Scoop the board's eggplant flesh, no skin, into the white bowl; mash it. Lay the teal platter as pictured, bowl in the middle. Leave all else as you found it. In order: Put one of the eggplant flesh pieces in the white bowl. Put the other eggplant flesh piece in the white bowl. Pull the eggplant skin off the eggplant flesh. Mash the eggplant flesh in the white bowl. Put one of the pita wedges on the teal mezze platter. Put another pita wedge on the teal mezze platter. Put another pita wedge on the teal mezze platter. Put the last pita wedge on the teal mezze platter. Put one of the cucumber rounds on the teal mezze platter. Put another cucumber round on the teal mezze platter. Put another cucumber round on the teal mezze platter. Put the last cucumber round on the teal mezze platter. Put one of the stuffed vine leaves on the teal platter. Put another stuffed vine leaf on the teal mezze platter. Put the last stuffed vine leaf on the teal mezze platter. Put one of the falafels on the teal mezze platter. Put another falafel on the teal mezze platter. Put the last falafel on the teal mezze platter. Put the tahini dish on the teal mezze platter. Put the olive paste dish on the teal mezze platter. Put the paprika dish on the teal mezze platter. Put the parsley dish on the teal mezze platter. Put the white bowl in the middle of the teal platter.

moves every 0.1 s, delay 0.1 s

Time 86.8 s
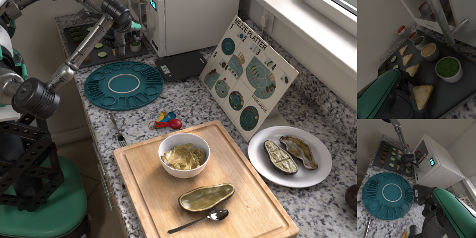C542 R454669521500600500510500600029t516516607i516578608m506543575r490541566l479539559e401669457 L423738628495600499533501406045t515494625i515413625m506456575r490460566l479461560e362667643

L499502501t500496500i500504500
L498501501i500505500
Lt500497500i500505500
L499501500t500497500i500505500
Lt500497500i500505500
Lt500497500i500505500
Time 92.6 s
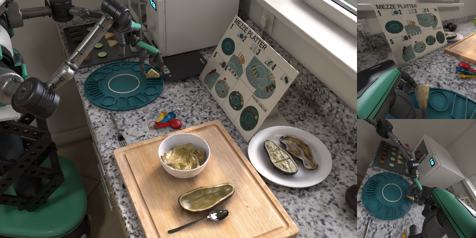C542 R454669522500600500510500600029t516516607i516578608m506543575r490541566l479539559e401668457 L470729571506584446400504496034t515486625i515420625m506455563r490457556l478458551e368691638

L503513499
L502510499499500502500
L501507498498500501500
L500505497497500500500
L499504499493500500500e498506503
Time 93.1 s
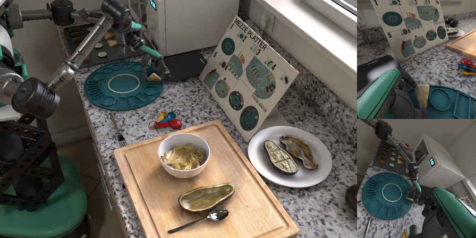C542 R454669522500600500510500600029t516516607i516578608m506543575r490541566l479539559e401668457 L472734571501583444400499496034t515486625i515420625m506455563r490457556l478458551e370694634

L500504501489500500500
L500504503486500500500
L500504504486500500500
L500503503491500500500
hold
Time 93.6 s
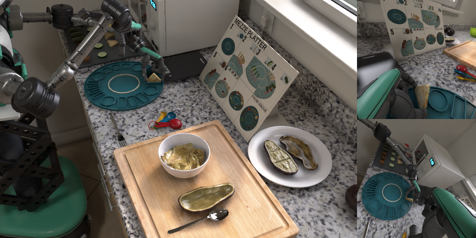C542 R454669522500600500510500600029t516516607i516578608m506543575r490541566l479539559e401668457 L472735571502570429400499497034t516486625i515420625m506455563r490457556l478458551e367701636

hold
Lt500491499i501509499
Lt500497500i500503500
Lt500501500i500499500
Lt500501500i500499500
Lt500502500i500498500
Lt500502500i500498500
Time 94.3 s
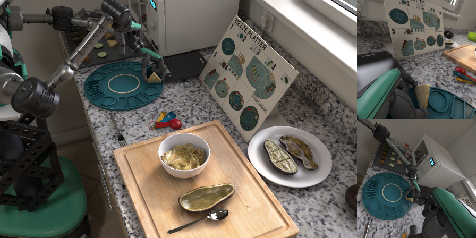C542 R454669522500600500510500600029t516516607i516578608m506543575r490541566l479539559e401668457 L472735571502569428400499497036t517488625i515419625m506455563r490457556l478458551e367702636

Lt499506500i500494500m500500502r500501501l500501501
Lt498507500i499493500m500501506r500501502l501503503
Lt498507499i500495500r500502506l500502506
Lt499502500i500499500m500500506r500501504l501503507
Lm500500506l501501509
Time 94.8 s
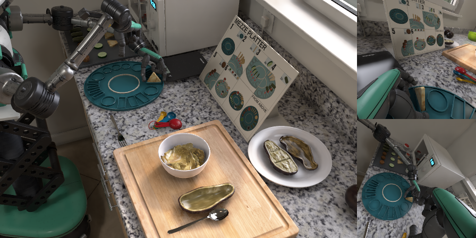C542 R454669522500600500510500600029t516516607i516578608m506543575r490541566l479539559e401668457 L472735571502570428400499497047t515496624i515412625m506456569r490459561l478461555e367701636

L500501500t500498500i500501500r500502503l501500508
Lr500502503
Lm500500501r500501503l500499505
L500500501m500500501r500500502
L500488504l500499501
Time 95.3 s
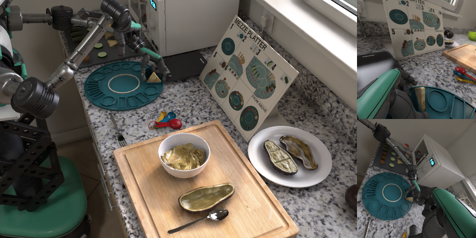C542 R454669522501600500510500600029t516516607i516578608m506543575r490541566l479539559e401668457 L472735571502570428400500497044t515494624i515412625m506456574r490461565l479461563e367701636

L498475509499499501500r500499501l500498500
L490466519503492502500l500500496
L480467529507484503500
L470474536510477505500e476451542
L465483539512472507500l500500498
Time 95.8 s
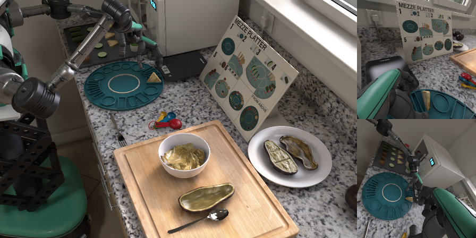C542 R454669522500600500510500600029t516516607i516578608m506543575r490541566l479539559e401668457 L466723580510574434402497481044t515494624i515412625m506456574r490460566l479461561e363692646

L463488541513469508500
L463490541514467508500
L463491542513467509500e485471509
L463492542513467510500e489475504
L463495543511467512500e493478500
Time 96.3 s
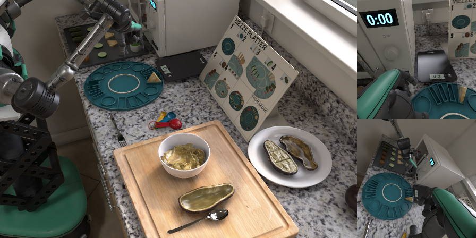C542 R454669522500600500510500600029t516516607i516578608m506543575r490541566l479539559e401668457 L448717602529588463428494431044t515494624i515412625m506456574r490460566l478461560e351673658

L464497543510467513500e495482497
L464502544508467515500e497488498
L465503544506467516500e499493498
L465506544504467517500e498497500
L465508544503467518500e498494499
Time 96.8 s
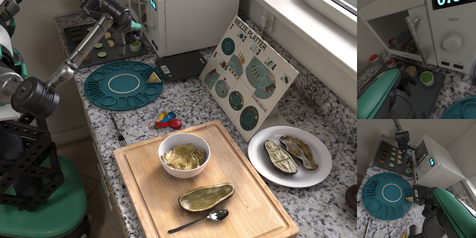C542 R454669522501600500510500600029t516516607i516578608m506543575r490541566l479539559e401668456 L426718627519598492486494401044t515494624i515412625m506456574r490460566l478461560e347665659

L466509544503467518500e497488497
L468508543503468517500e496480494
L474516534502474513500e499486494
L483521523501483509500e501498498
L491518511500491505500
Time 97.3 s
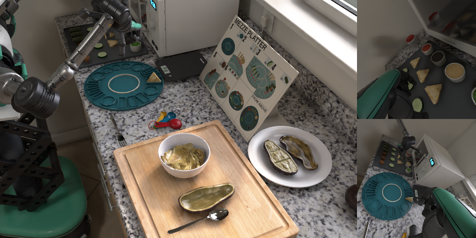C542 R454669522501600500510500600029t516516607i516578608m506543575r490541566l479539559e401668457 L411725645497600498534499406044t515494624i515412625m506456574r490460566l478461560e346660658

L497508504500497503500
hold
hold
hold
hold
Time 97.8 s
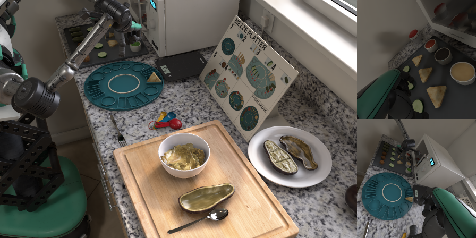C542 R454669522500600500510500600029t516516607i516578608m506543575r490541566l479539559e401668457 L410727646495600498537500407044t515494624i515412625m506456574r490460566l478461560e346661658

L505509502503498492500
L510517503506495485500
L509521502505496486500
L506518501503498491500
L502517501502499496500
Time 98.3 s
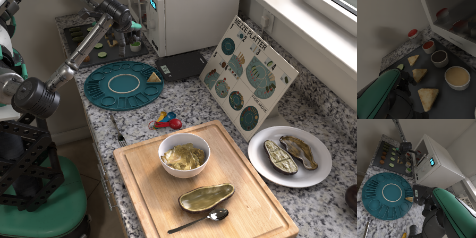C542 R454669522500600500510500600029t516516607i516578608m506543575r490541566l479539559e401668457 L414734648511599505541500409044t515494624i515412625m506456574r490460566l478461560e346663659

L501516500
L500510500
hold
hold
hold
Lt500498500i500503500
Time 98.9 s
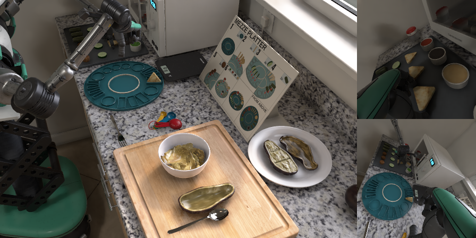C542 R454669521500600500510500600029t516516607i516578608m506543575r490541566l479539559e401668457 L414738648513599506542500409045t515494624i515412625m506456574r490460566l478461560e348665659

Lt500495500i500505500
L499501501
Li500505500
Lt500496500i500505500
Lt500496500i500505500
Lt500496500i500505500
Lt500496500i500505500
Lt500496500i500505500
Lt500496500i500505500
Lt500497500i500503500
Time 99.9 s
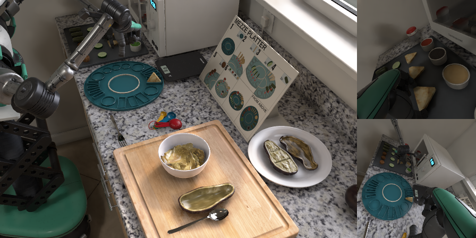C542 R454669522500600500510500600029t516516607i516578608m506543575r490541566l479539559e401668457 L414738648513599506542500409035t515488624i515419625m506456574r490460566l478461560e347665659

Lt500493500i501507500m500500498r500500498l501500498
Lt500488499i501512499m500500497r500500497
Lm500500497l501500497
Lt501488499i501513499m500500497r500500497
Lt501488499m500500497r500500497l501500497
Lm500500497
L500502499499501501500i501513498m500500497r500500497l500500498e502497497
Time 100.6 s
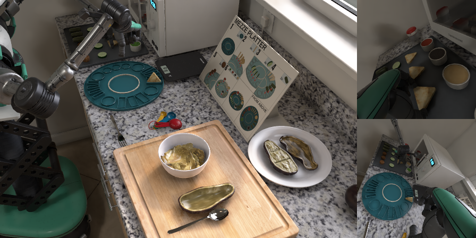C542 R454669522500600500510500600029t516516607i516578608m506543575r490541566l479539559e401668457 L414738648513599506542500409034t515487624i515421626m506456569r490460561l479461555e347665659

L501502500498509507500m500500497l500500498
L502502500498517513500
L503502500498522516500m500500497r500499497l500499498
L502502500498523517500
L502502500499522518500t497488499m500500497
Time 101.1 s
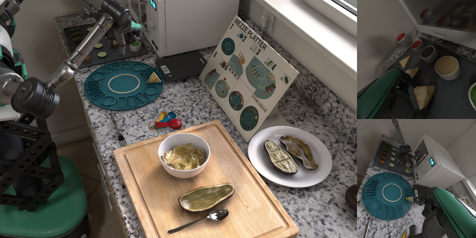C542 R454669522500600500510500600029t516516607i516578608m506543575r490541566l479539559e401668457 L414738648497600502519502402033t518487625i515421625m506456565r490459558l479460553e348664658

L502503499500522519500
L502504498502521520500t496488499m500499499r499499499l500499499
L502505498504520521500e515501484
L502505498505519521500e517501481
L501505498506518522500t501488499r500498499e518502479
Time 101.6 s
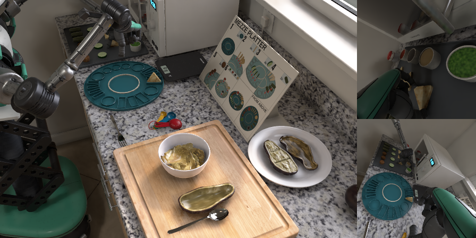C542 R454669521501600500510500600029t516516607i516578608m506543575r490541566l479539559e401668457 L415738648465593509483503402034t513487624i515421625m506455563r490458556l478459551e353665653

L501505498508518522500
L501505497509517522500
L501505497508516521500
L501504498507514518500
L500503499505510511500t504487499i502512499
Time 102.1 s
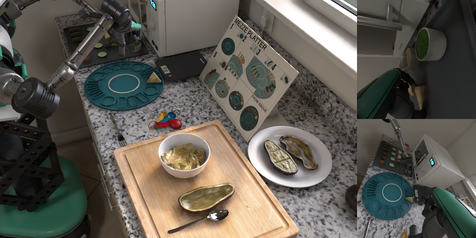C542 R454669521500600500510500600029t516516607i516578608m506543575r490541566l479539559e401669457 L415739647439572532455501411034t513487624i514421625m506455563r490457556l478459551e362667643

L499500500502504505500
L499490500
L500478500
L502466497499502499500e492479500
L505461491497503496500
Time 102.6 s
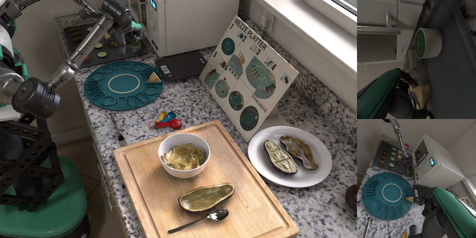C542 R454669522500600500510500600029t516516607i516578608m506543575r490541566l479539559e401669457 L415733647436567537450500414034t516487625i515421625m506455563r490457556l478459551e363666641

L516465476491507490500
L526474461485511484500
L533480452481514480500t500487498e493489502
L535484450479515479500e494492503
L535487450478516479500e495496505
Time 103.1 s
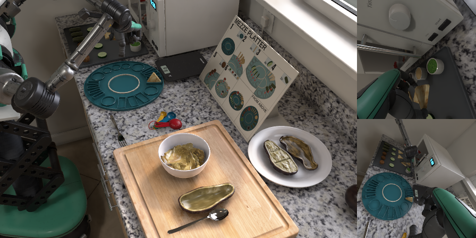C542 R454669522500600500510500600029t516516607i516578608m506543575r490541566l479539559e401668457 L428720631461587530435497424034t516487625i515421625m506455563r490457556l478459551e359657641

L535490449477516480500
L536494450475515481500
L538497451474515482500
L538501451473515483500e505519506
Re500500500 L538504451473515485500e508524503
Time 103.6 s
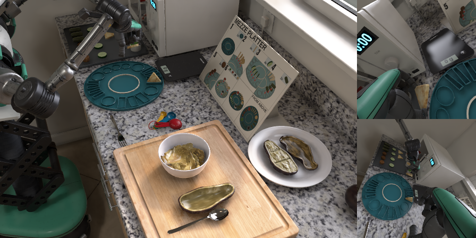C542 R454669522500600500510500600029t516516607i516578608m506543575r490541566l479539559e401668457 L449716604498600496416496447034t515487624i515421625m506455563r490457556l478459551e359660643

L538506451472515486500e510529500
L537509453472515486500
L530518462477512488500
L522526474484508492500
L512531486491505495500
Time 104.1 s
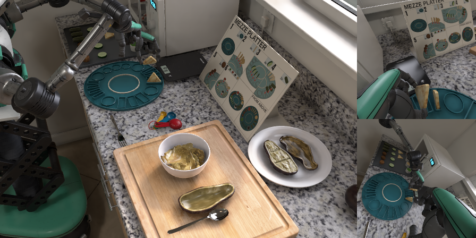C542 R454669522500600500510500600029t516516607i516578608m506543575r490541566l479539559e401669457 L468722581513588454405498470034t515487624i515421625m506455563r490457556l478459551e365675642

L504531495
L500521499
L500508500
L500501500
hold
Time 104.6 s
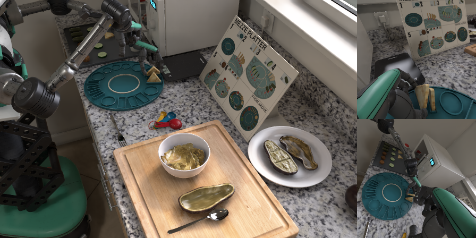C542 R454669522500600500510500600029t516516607i516578608m506543575r490541566l479539559e401668457 L470731578514585449404500473034t515487624i515421625m506455563r490457556l478459551e367683641

hold
L499504501499499500500
L499508501498499499500e499501502
L499509500497499499500
L500507499496500499500
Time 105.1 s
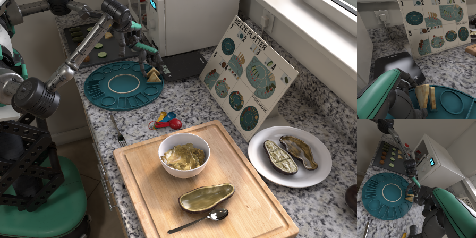C542 R454669522500600500510500600029t516516607i516578608m506543575r490541566l479539559e401668457 L470733578515584448404500472034t515487624i515421625m506455563r490457556l478459551e366684642

L500505499493500498500
L500504500490500497500
L499504503487500497500
L499505503486500497500
L499504503490500497500
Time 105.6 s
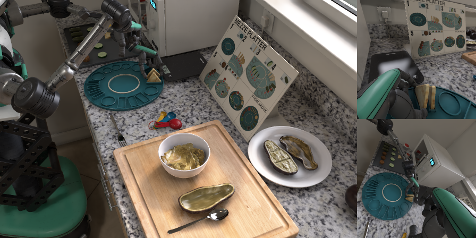C542 R454669522500600500510500600029t516516607i516578608m506543575r490541566l479539559e401668457 L470735578519574435404500472034t515487624i515421626m506455563r490457556l478459551e364689645

hold
hold
hold
Lt500491499i500509499
Lt500497500i500503500
Lt500501500i500499500
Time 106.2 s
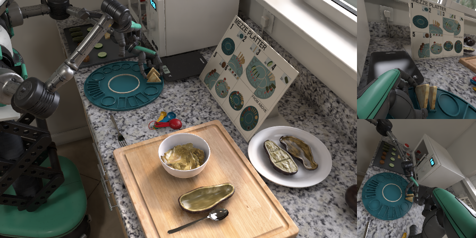C542 R454669522500600500510500600029t516516607i516578608m506543575r490541566l479539559e401668457 L470735578521569430404501472034t516487624i516421626m506455563r490457556l478459551e363692647

Lt500501500
Lt500502500i500498500
Lt500502500i500497500
Lt500505500i500493500m500500502r500501501l500501501
Lt499506500i499492500m500501505r500501502l501503503
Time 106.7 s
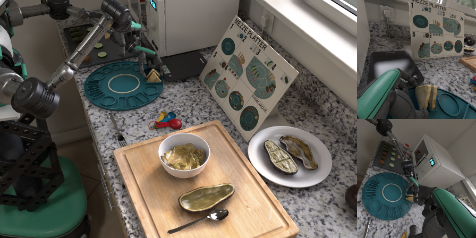C542 R454669522500600500510500600029t516516607i516578608m506543575r490541566l479539559e401668457 L470736578521569431404501472038t516490624i516418626m506455563r490457556l478459551e363692647

Lt499504500m500500506r500502506l501502507
Lt499501500i499499500m500500506r500501504
Lm500500506r500503504l500500506
Lm500501505r500501505l500500506
Ll500500506
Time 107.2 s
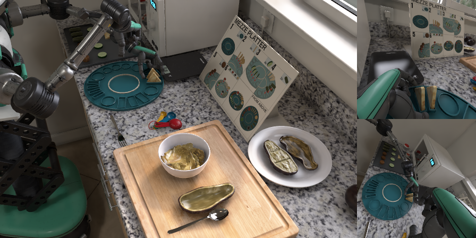C542 R454669521501600500510500600029t516516607i516578608m506543575r490541566l479539559e401668457 L470735578521569431404501472045t515494624i515412626m506456572r490460562l479462558e363692647

Ll500499506
L500500500r500500501
L499488504
L497475510500499501500l500499502e495485509
L488466521502493503500l500500499
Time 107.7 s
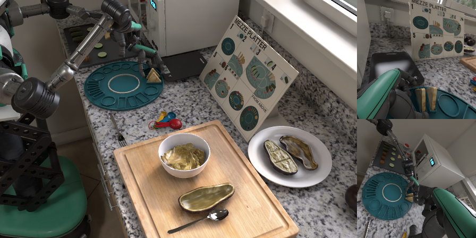C542 R454669522500600500510500600029t516516607i516578608m506543575r490541566l479539559e401668457 L470732579521569431404501472045t515494624i515412626m506457574r490460566l479461564e363691647

L477468531506486505500l500500498
L467475541509479507500
L462483546511474509500l500500498e474471524
L460488549512472511500l500500498e475471519
L460489549512472511500e479474513
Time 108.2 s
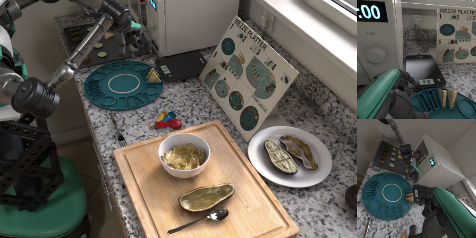C542 R454669522500600500510500600029t516516607i516578608m506543575r490541566l479539559e401669457 L455720598533580449419496442045t515494624i515412626m506457574r490460566l478461562e352678659

L460491549512471512500l500500498e483479509
L461493550511471513500e486481506
L461496551509471514500e487484504
L462497551508471515500e488486504
L461502551506471516500e490492504
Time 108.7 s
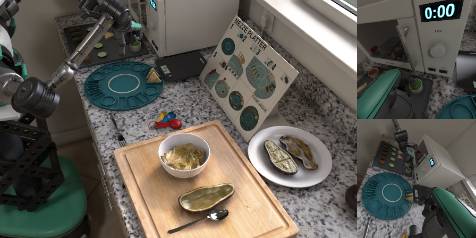C542 R454669522500600500510500600029t516516607i516578608m506543575r490541566l479539559e401668457 L434717625532593481459496409045t515494624i515412626m506457574r490460566l478461560e342667664

L462504552504471516500e491495504
L463507552503471517500
L463507553502471517500
L463509552501471518500e493497503
L465511550501472517500e493487499
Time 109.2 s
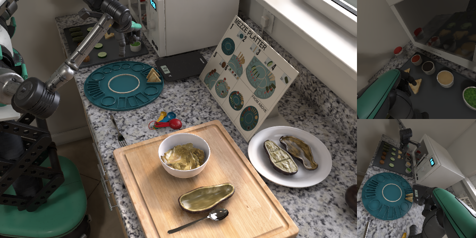C542 R454669522500600500510500600029t516516607i516578608m506543575r490541566l479539559e401668457 L413719651511599496510495401045t515494624i515412626m506457574r490460566l478461560e336666667

L473517538501478513500e497490498
L483522525501486508500e500500500
L492517512501493504500e501504501
Le502503500
hold
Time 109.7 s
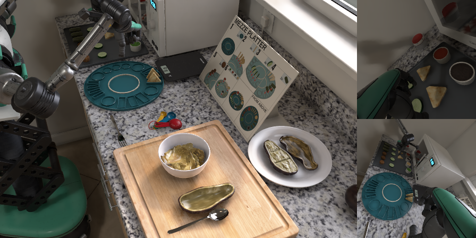C542 R454669522500600500510500600029t516516607i516578608m506543575r490541566l479539559e401668457 L402728665496600498537499407045t515494624i515412626m506457574r490460566l478461560e334664667

hold
L506508502500505500500
L511517505500508500500
L510521505500507500500
L506519503500504500500
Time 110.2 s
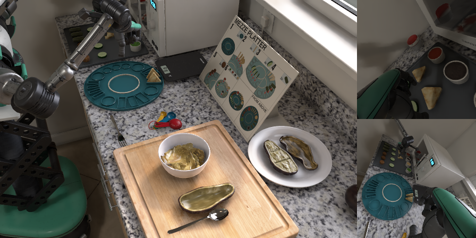C542 R454669522500600500510500600029t516516607i516578608m506543575r490541566l479539559e401668457 L406733666495600498530500405045t515494624i515412626m506457574r490460566l478461560e336666667

L502518501
L500515500
L500510500
hold
Li501501500
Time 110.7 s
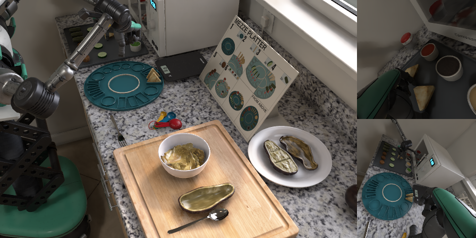C542 R454669521501600500510500600029t516516607i516578608m506543575r490541566l479539559e401668457 L406738666495600499528500404045t515494624i514412625m506457574r490460566l478461560e337668667

hold
L499503500499500500500t500498500i501503500
L499502500t500495500i501506500
L500501500
hold
Lt500496500i500506500
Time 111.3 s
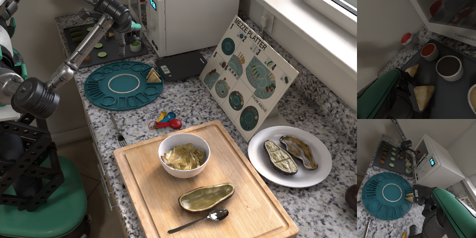C542 R454669522500600500510500600029t516516607i516578608m506543575r490541566l479539559e401668457 L406738667495600499528501404042t515491624i515414625m506457574r490460566l478461560e337668667

Lt500496500i500506500
hold
Lt500497500i501506500
Lt500497500
Lt500497500
Lt500498500i500503500
Lt501494500i501508500m500500498r500499498l501500498
